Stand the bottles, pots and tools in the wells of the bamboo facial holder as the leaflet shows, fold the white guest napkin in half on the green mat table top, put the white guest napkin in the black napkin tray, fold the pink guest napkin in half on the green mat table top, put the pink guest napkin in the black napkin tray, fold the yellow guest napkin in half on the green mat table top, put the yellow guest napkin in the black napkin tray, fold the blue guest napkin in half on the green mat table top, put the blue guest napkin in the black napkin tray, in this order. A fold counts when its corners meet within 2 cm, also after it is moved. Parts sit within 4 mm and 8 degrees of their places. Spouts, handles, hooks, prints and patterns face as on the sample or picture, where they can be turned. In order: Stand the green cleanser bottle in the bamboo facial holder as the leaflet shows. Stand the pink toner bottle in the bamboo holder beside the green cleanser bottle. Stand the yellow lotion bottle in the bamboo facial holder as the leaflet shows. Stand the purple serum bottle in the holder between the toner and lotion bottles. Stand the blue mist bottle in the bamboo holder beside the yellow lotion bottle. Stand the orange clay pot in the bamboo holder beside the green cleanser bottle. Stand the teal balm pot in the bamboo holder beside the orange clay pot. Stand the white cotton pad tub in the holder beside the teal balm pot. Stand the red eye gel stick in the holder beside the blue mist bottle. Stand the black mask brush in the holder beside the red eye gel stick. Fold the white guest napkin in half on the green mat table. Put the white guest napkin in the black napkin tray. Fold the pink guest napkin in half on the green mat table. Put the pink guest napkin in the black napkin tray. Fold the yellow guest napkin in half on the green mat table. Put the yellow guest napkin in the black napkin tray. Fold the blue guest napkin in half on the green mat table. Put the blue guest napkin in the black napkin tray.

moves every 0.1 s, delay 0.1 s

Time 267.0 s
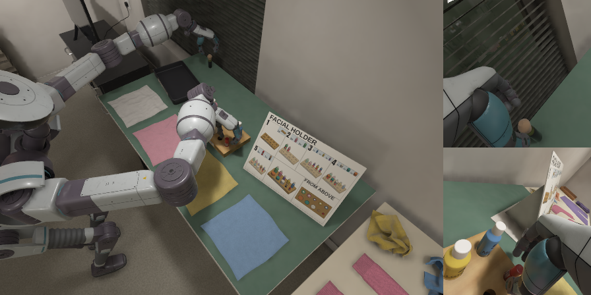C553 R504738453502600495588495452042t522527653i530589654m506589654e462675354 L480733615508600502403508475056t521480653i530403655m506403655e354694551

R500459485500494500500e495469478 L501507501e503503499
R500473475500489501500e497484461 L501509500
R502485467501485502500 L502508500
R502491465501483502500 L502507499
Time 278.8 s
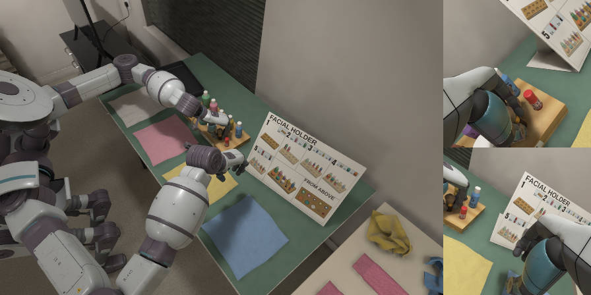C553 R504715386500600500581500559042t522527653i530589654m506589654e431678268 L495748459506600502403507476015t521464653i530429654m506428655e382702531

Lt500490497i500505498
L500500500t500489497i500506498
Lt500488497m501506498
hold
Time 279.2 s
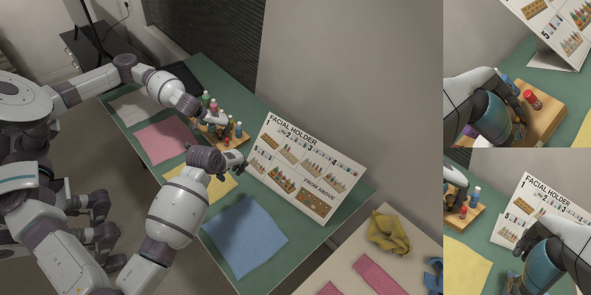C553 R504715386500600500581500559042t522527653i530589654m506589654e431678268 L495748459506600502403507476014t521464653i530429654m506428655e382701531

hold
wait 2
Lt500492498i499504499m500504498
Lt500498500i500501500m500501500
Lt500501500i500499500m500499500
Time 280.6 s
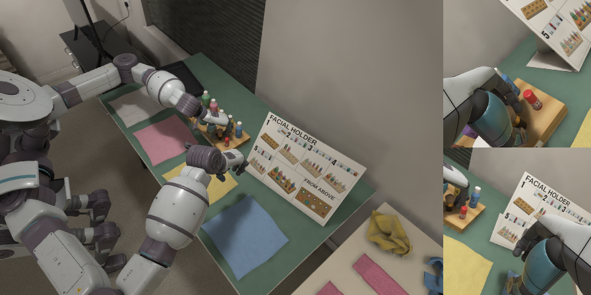C553 R504715386500600500581500559042t522527653i530589654m506589654e431678268 L495748459506600502403506476041t521475653i530414654m506413654e382701531

hold
Lt500498500
Lt500497500
Lt500498500
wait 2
L500489500
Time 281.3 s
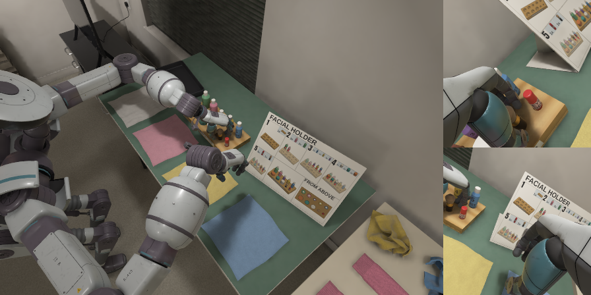C553 R504715386500600500581500559042t522527653i530589654m506589654e431678268 L495748459506600502403506476043t521474653i530411654m506411655e382701531

L499476500
L498461499
L497454499e502475500
L497449499e501471500
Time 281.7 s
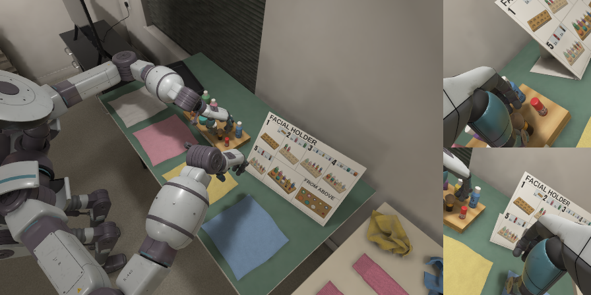C553 R504715386500600500581500559042t522527653i530589654m506589654e431678268 L495735459506600502403507476043t521474653i530411654m506411655e382695532

L494450502e499472501
L486459513e489479509
L477470525500500501500e477486519
L470483535e467494526
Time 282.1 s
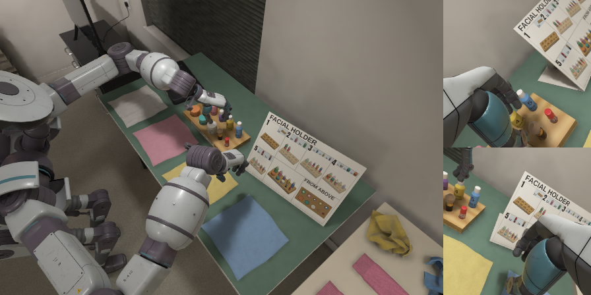C553 R504715386500600500581500559042t522527653i530589654m506589654e431678268 L491719462506600503403507476043t521474653i530411654m506411655e381687533

L467492539499500502500e464500527
L467497540e461502527
L467498539499500502500e459501526
L467497539e458501524
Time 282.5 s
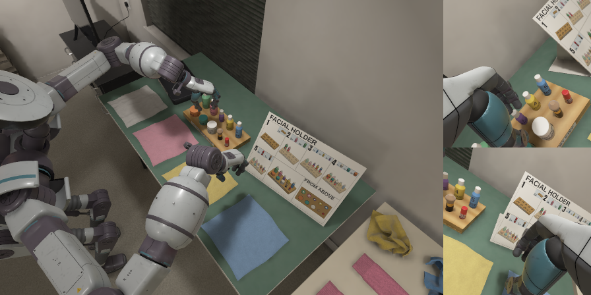C553 R504715387500600500581500559042t522527653i530589654m506589654e431678268 L478716478505600502403505476043t521474653i530411654m506411655e366686544

L466496539500500502500e458502522
L466496540500500502500e457501520
L466497539499500502500e456499518
L467497539499500502500
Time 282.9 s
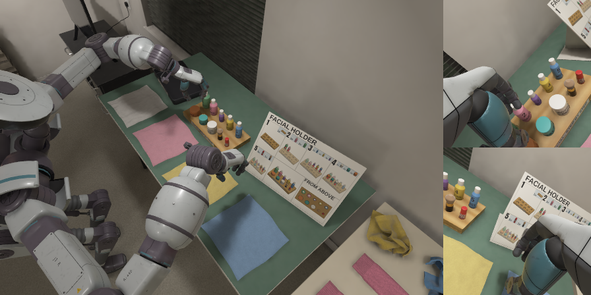C553 R504715386500600500581500559042t522527653i530589654m506589654e431678268 L463714496503600501403503476043t521474653i530411654m506411655e344687556

L467496539
L469497536500500502500
L472497532
L479498525499500502500
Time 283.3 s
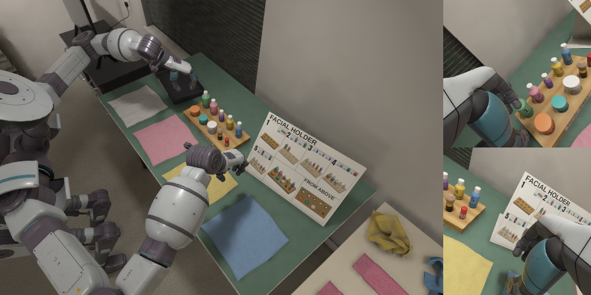C553 R504715386500600500581500559042t522527653i530589654m506589654e431678268 L451713509501600501403501476043t521474653i530411654m506411655e331688560

L485498518e479496504
L492500510e488496502
Le495499501
hold
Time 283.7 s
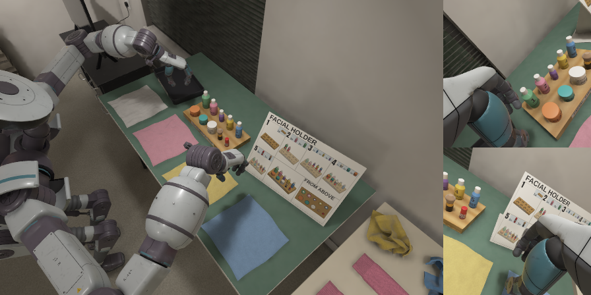C553 R504715386500600500581500559042t522527653i530589654m506589654e431678268 L446712516500600500403500476043t521474653i530411654m506411655e321687562

hold
hold
B495504504
B486510511
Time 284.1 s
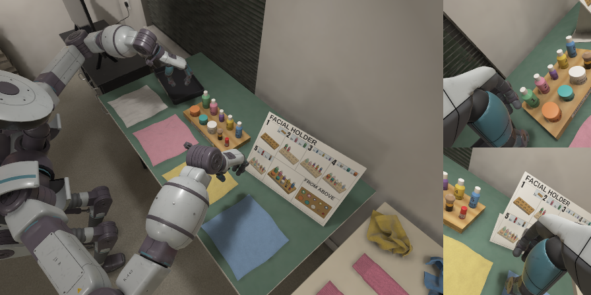C553 R504715387500600500581500559042t522527653i530589654m506589654e431678268 L446712516500600500403500476043t521474653i530411654m506411655e321687562

B474518519
B464524526
B457529531
L497498500 B452532535
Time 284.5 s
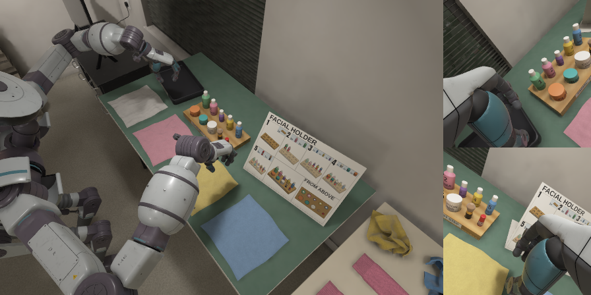C553 R490715401500600500577500564042t522527653i530589654m506589654e426678276 L425712526500600500404500470043t521474653i530411654m506411655e303687565

B450534536
B450534536
B453532534
B458528531
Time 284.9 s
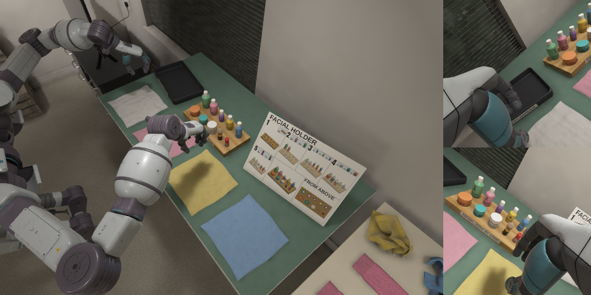C553 R463715424500600500570500571042t522527653i530589654m506589654e413678293 L386712542500600500408500461043t521474653i530411654m506411655e261687568

B466523525
B476516518
B488509510
hold
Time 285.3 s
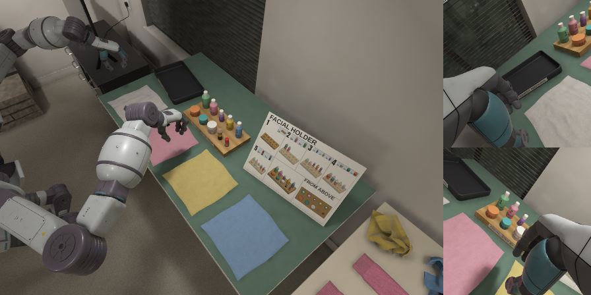C553 R444714438501600500565500576042t522527653i530589654m506589654e401678306 L359712550501600500411501455043t521474653i530411654m506411655e228687568

hold
hold
hold
hold
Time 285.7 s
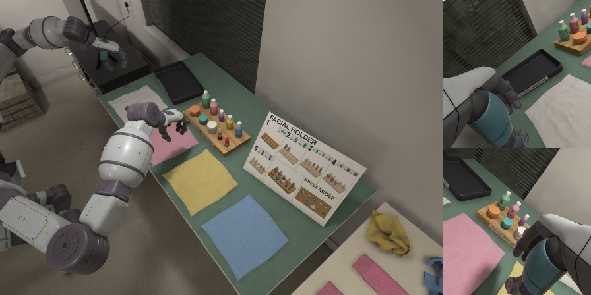C553 R446715438500600500565500576042t522527653i530589654m506589654e402678306 L361712550500600500411500455043t521474653i530411654m506411655e228687568

hold
hold
hold
hold
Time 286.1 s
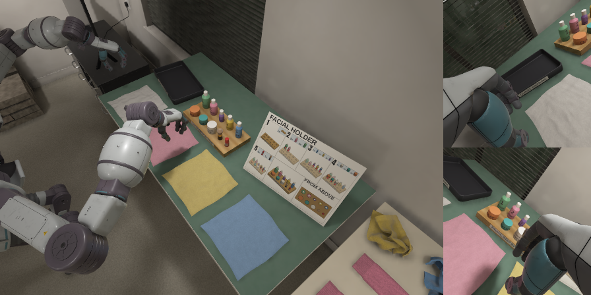C553 R445715438500600500565500576042t522527653i530589654m506589654e402678306 L360712551500600500411500455043t521474653i530411654m506411655e228687568

hold
hold
R499500501
R497500504502500502500
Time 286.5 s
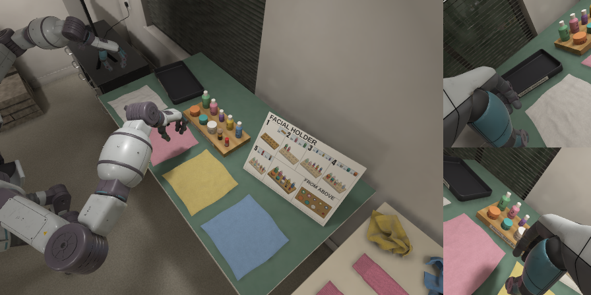C553 R445715438500600500565500576042t522527653i530589654m506589654e401678306 L360712550500600500411500455043t521474653i530411654m506411655e228687568

R494500508503501504500
R490500512505502506500
R486499517507502507500
R483498521509503510500
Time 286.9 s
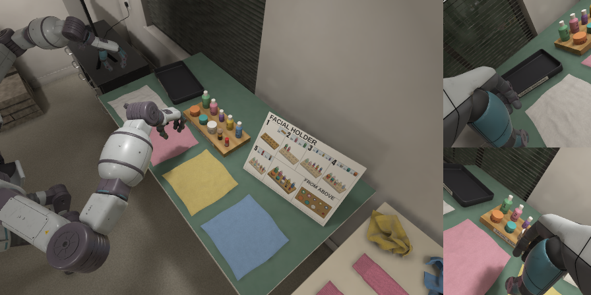C553 R441715443493600507567500574042t522527653i530589654m506589654e402679307 L360712551500600500411500455043t521474653i530411654m506411655e228687568

R480497524510504513500e503501506
R476496527512504515500e503499507
R473493530513505517500e503501505
R470491532514506520500e504503508
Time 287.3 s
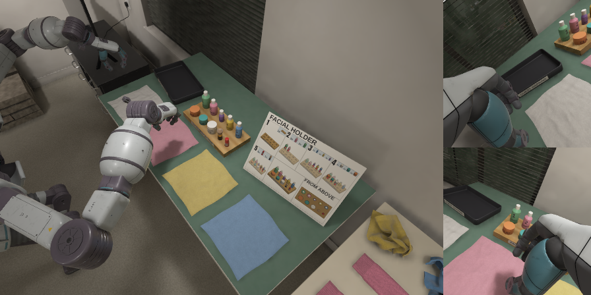C553 R431713454474594523571502571042t522527653i530589654m506589654e404679310 L360712551500600500411500455043t521474653i530411654m506411655e228687568

R468488534515507523500e505504509
R467484535515508526500e505505510
R466481536515509529500e505504510
R466477536515509533500e506506512
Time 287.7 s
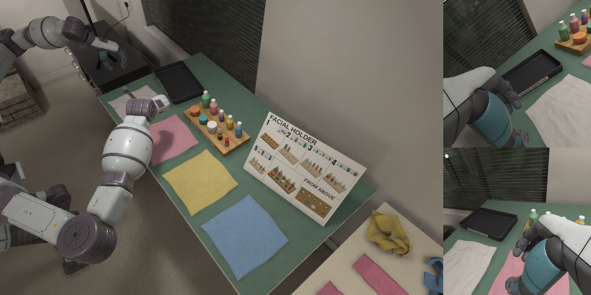C553 R417706470448573545576514564042t522527653i530589654m506589654e406680314 L360712550500600500411500455043t521474653i530411654m506411655e228687568

R467473535515510536500e506508513
R470471534514510539500e506510513
R474467533514511541500e505506512
R478466531512511544500
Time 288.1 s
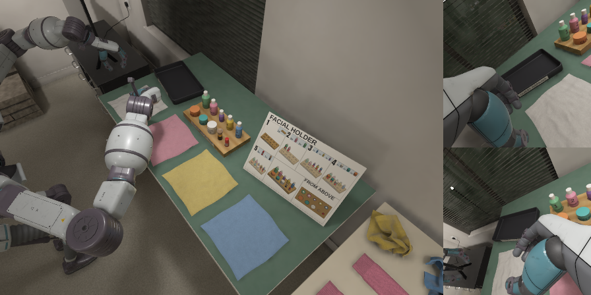C553 R405694483430535562571537559042t522527653i530589654m506589654e408683318 L360712551500600500411500455043t521474653i530411654m506411655e228688568

R483467529510511548500
R490467528509511550500
R497469526508511552500
R503472523507510554500
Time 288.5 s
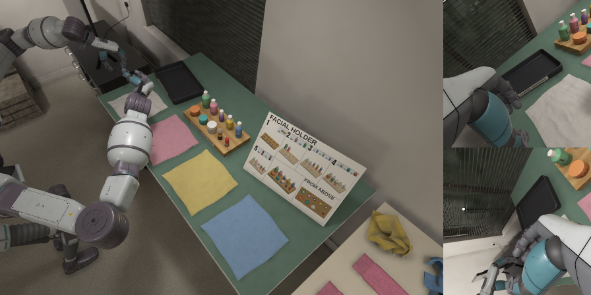C553 R399678496436479574544569558042t521527653i530589654m506589654e410686324 L360712551500600500411500455043t521474653i530411654m506411655e228687568

R508477521506510556500
R514485519504509557500
R518493518503508558500
R521502517503508559500
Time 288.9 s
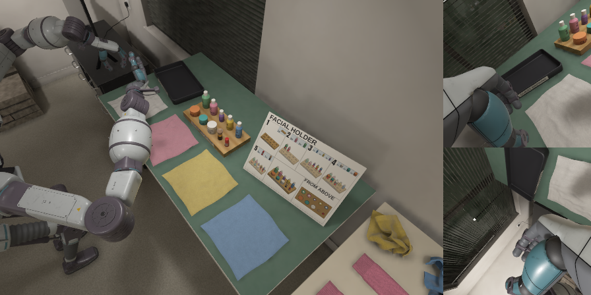C553 R406667505489436576484577562042t521527653i530589654m506589654e413692333 L360712550500600500411500455043t521474653i530411654m506411655e228687568

R521509516502508560500
R522513515502508560500
R524511514503509559500e504509520
R525507514504511557500e504502524
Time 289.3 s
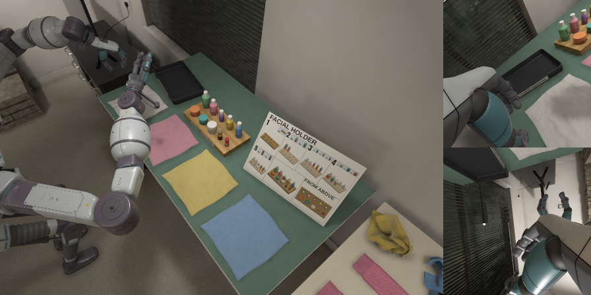C553 R418672511549450571439539569042t521527653i530589654m506589654e415698340 L360712550500600500411500455043t521474653i530411654m506411655e228687568

R523504513505513554500e504497526
R518507511505514553500e504495525
R513515509504514551500e503496526
R508520508503514550500e502495527
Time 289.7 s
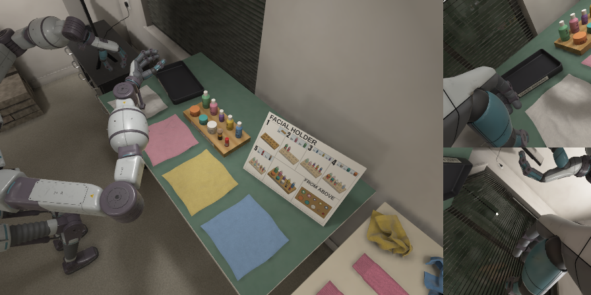C553 R428678515582498557443486581042t521527653i530589654m506589654e416696350 L360712550500600500411500455043t521474653i530411654m506411655e228688568

R503522506503515548500e502495524
R496525503502516547500e502496523
R491526501501516544500e501496523
R486527499500516541500e500496522
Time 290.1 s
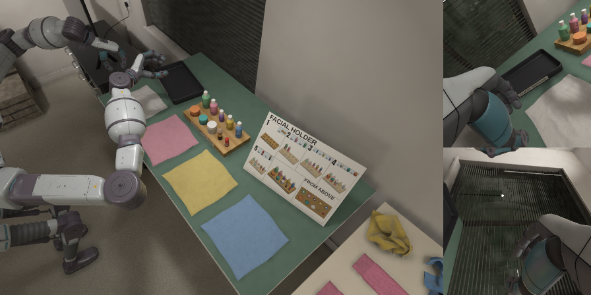C553 R427690516576551540482457588042t521527653i530589654m506589654e417695360 L360712551500600500411500455043t521474653i530411654m506411655e228688568

R482526498499517538500e500496521
R479524496498517535500e499496523
R477521495496516531500e499497521
R476519493496515528500e499496518
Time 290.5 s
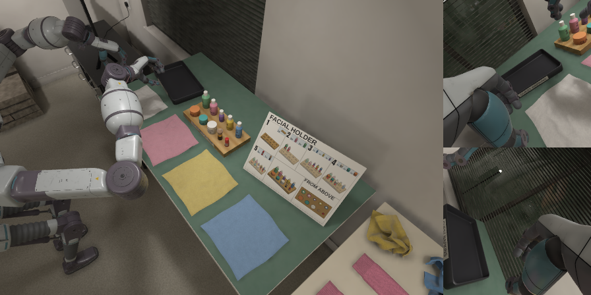C553 R419701514553581526520458589042t521527653i530589654m506589654e417694367 L360712550500600500411500455043t521474653i530411654m506411655e228687568

R475516492495515525500e499496517
R476514491495514523500e499496515
R477510492494513520500
R480509491494512517500
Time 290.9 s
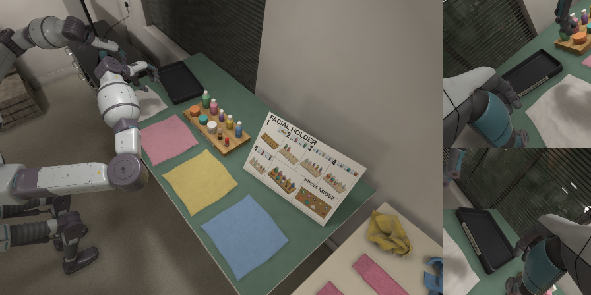C553 R407709510522597512552478583042t521527653i530589654m506589654e417693374 L360712550500600500411500455043t521474653i530411654m506411655e228688568

R481507492494510514500
R484506492495509511500e499497508
R486505493496508509500e499497507
R488503494496506507500e499497507
